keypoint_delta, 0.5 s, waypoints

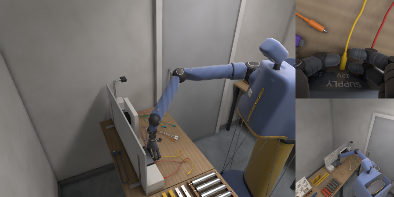R 6 1351 1150, 2 99 -15, 53 -13 -84, 16, tips 0 -20 159, 15 18 160, -15 18 160. Base. Camera 1389, -2 56 83, 100 3 0

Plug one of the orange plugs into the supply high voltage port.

R556467547502499499506502516t500502499i500498499m500498499 B500500500
